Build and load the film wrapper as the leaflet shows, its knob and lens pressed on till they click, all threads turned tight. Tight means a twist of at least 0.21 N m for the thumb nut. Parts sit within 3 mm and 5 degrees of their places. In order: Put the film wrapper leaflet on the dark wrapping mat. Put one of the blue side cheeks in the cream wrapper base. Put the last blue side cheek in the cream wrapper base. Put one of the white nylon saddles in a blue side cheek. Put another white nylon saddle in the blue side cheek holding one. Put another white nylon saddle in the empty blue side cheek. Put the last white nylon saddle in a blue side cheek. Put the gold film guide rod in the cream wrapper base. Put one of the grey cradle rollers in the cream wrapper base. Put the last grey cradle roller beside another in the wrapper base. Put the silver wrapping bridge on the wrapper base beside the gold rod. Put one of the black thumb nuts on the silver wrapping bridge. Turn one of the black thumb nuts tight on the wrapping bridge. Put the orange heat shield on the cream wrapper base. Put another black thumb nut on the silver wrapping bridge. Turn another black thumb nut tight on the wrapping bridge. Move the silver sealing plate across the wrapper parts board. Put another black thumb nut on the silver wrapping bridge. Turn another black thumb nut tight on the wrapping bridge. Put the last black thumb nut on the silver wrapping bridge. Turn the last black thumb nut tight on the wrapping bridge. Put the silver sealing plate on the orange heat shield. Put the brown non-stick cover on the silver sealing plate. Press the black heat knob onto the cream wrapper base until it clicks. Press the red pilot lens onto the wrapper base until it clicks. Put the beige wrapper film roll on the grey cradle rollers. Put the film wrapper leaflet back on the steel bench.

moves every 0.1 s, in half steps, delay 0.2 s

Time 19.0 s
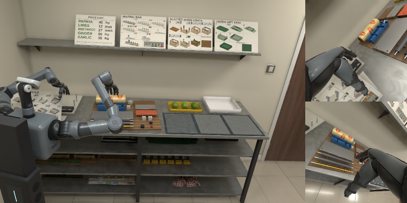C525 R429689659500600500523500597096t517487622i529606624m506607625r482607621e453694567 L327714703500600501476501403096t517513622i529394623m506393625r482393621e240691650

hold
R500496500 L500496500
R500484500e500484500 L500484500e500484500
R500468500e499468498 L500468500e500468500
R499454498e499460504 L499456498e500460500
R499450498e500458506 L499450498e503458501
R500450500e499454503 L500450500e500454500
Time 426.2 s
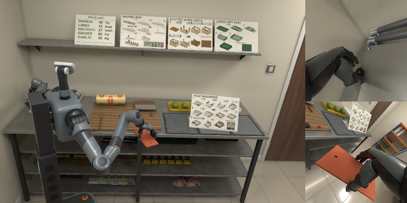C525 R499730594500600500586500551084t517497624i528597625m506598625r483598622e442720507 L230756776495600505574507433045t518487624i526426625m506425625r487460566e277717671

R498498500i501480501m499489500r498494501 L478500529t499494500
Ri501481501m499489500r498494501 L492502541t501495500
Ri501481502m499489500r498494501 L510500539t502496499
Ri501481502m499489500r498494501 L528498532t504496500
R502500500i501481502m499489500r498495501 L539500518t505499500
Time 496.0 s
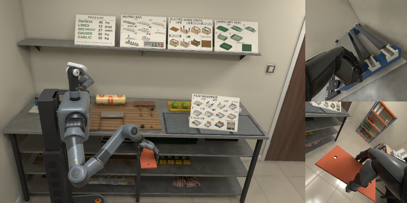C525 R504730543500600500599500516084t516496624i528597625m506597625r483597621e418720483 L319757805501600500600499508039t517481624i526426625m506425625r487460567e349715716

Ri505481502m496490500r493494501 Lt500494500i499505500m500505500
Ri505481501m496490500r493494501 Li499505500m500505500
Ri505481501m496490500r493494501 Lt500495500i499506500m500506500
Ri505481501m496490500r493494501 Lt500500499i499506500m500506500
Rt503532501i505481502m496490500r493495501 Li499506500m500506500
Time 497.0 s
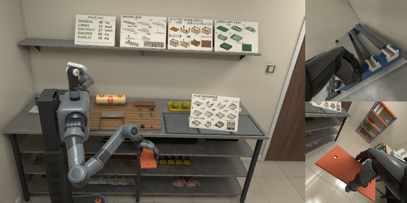C525 R504730543500600500599500516084t517496624i528597625m506597625r483597622e418720483 L319757805501600500600499508024t517478623i525436625m506437625r487460567e349715716

Rt501532501i505481502m496490500r493494501 Lt502479495
Ri505481502m496490500r493494501 Lt501479494i499513496m500510495r500500497
Ri505481502m496490500r493494501 Lm500511496r500500497
Ri505481501m496490500r493494501 Lt501478494r500500497
Ri505481501m496490500r493494501 Li499513496r500500497
Ri505481501m496490500r493494501 Lt502474492i499515495m500512495r500500497
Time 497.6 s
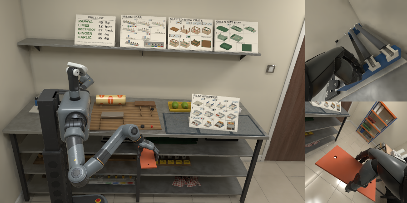C525 R504730543500600500599500516084t517496624i528597625m506597625r483597621e418721483 L319757805501600500600499508021t517475623i525438625m506438624r487459562e349715716

Ri505481502m496490500r493495501 L500500500t503471490i499516494m500514493
Ri505481502m496490500r493495501 L500500500500514500500r500499497
Ri505481502m496490500r493495501 L500500500500534500500t502472490
Ri505481501m496490500r493495501 L500500500500544500500m500514494
Ri505481501m496490500r493495501 L500500500500546500500i499517494r500499499e451514461
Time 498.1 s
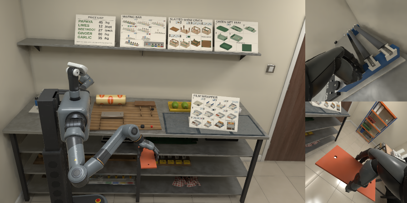C525 R504730543500600500599500516084t517496624i528597625m506597625r483597622e418721483 L319757805500600500600500500020t518474623i525437625m506438624r487459558e348715715

Ri505481501m496490500r493495500 L500500500499548498500
Rt501532501i505481502m496490500r493495500 L501500502499546498500
Ri505481502m496490500r493495500 L502500504500534500500t500472490m500510495r500499500
Ri505481502m496490500r493494501
Ri505481501m496490500r493494501
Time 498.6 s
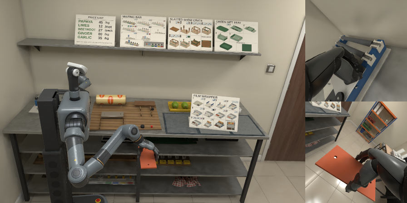C525 R503730543500600500599500516084t517496624i528597625m506597625r483597621e418721483 L319757805500600499592499461018t519474623i525436625m506442624r486458557e336720705

Ri505481501m496490500r493494501
Ri505481501m496490500r493494501
Ri505481502m496490500r493494501 L502500504499516498500t498472490i499519493m500508496
Ri505481502m496490500r493494501 L502500504499534498500
Ri505481502m496490500r493494501 L503500505502532499500
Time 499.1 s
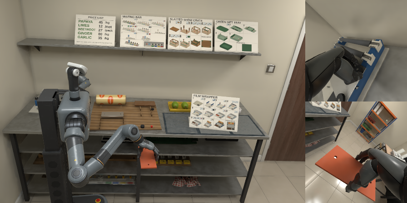C525 R504730543500600500599500516084t517496624i528597625m506597625r483597621e418721483 L319757805500600499590500457018t520474623i525436625m506442624r486457557e335720704

Ri505481501m496490500r493494501 L504500505
Ri505481501m496490500r493494501
Ri505481501m496490500r493495501 Lt496472490m500506497
Ri505481501m496490500r493495501 Lt498475492i499518494m500505497
Ri505481502m496490500r493495501 Lt498488497i499508498m500502499
